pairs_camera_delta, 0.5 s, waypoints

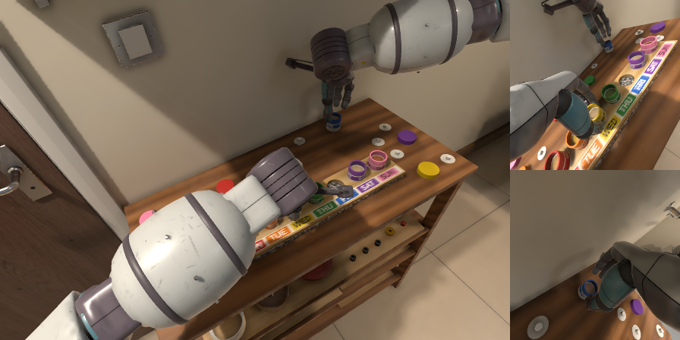R 234 -180 872, 11 68 72, 54 -65 53, 56, tips 21 19 154, 30 96 155, 6 96 155. L 85 77 682, 12 66 74, 2 75 -67, 33, tips 21 -31 153, 30 -86 155, 6 -83 154. Camera 609, -11 -68 -73

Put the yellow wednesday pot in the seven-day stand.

R: position x=+0 y=+0 z=+0 grip=+1 thumb thumb_x=+0 thumb_y=+0 thumb_z=+0 index index_x=+0 index_y=+0 index_z=+0 middle middle_x=+0 middle_y=+0 middle_z=+0 | L: position x=+0 y=+1 z=+1 grip=+5 thumb thumb_x=+0 thumb_y=+3 thumb_z=+0 index index_x=+0 index_y=-3 index_z=+0 middle middle_x=+0 middle_y=-2 middle_z=+0
